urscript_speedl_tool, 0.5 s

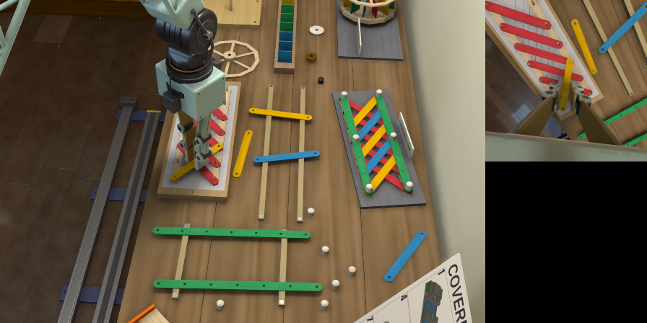R -105 1032 990, 0 100 0, 70 0 -71, 17. Camera 1079, 0 73 69, 100 0 0

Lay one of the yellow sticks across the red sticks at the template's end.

speedl(in_tool([0.000, 0.000, -0.005, 0.00, 0.00, 0.00]), a=5)
rq_move(224)
